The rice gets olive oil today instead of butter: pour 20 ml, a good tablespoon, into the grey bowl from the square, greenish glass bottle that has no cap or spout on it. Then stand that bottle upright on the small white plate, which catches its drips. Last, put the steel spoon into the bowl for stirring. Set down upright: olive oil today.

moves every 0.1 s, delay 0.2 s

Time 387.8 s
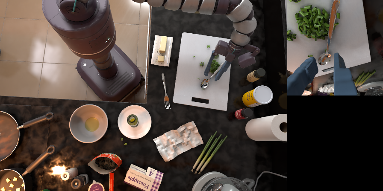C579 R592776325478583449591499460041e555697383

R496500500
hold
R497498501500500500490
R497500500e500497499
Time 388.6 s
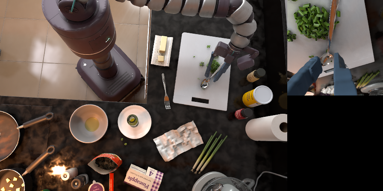C579 R591778324477584450590500457031e555698380

R498503501
R498503500
R498504500e499504498
R498503500e500504495
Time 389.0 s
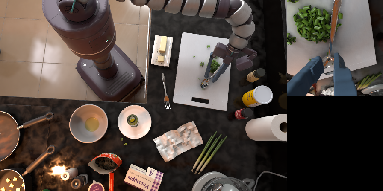C579 R590780324476584450590500457027e555698380

R498502500
R498503499
R498502501e499507496
R497503500e499505496
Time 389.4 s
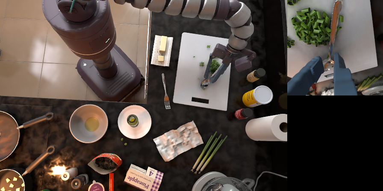C579 R590782324476584450590500457027e555699379

R497501499e498507496
R498502501e497514498
R497503500501500500496e497514500
R497498500500500500500e500500501
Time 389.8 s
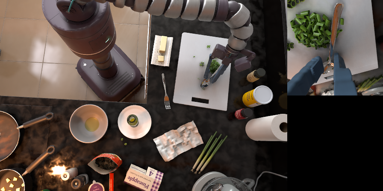C579 R590784324477584450591500457027e554701377

hold
R497498500
hold
hold
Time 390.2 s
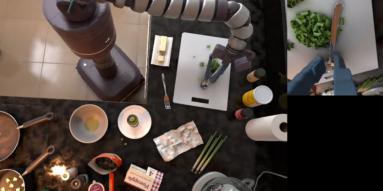C579 R590784324476584450591500457023e554702377

hold
R497498500500500500477
Re500498501
hold
